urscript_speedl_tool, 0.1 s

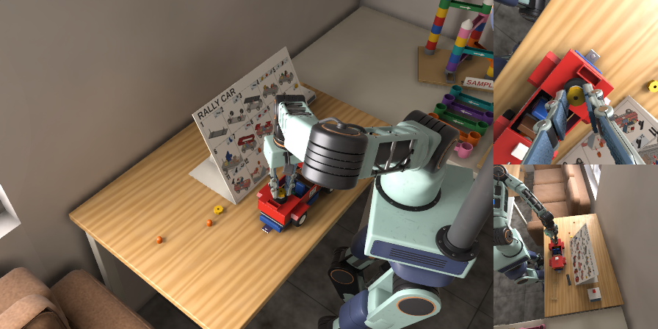R 103 1012 870, -1 100 1, -96 0 -28, 24. Base. Camera 1138, 1 73 69, 100 -1 0

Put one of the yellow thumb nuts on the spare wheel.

speedl(in_tool([0.000, 0.000, 0.000, 0.00, 0.00, 0.00]), a=5)
rq_move(192)
set_base([0.000, 0.000, 0.00])
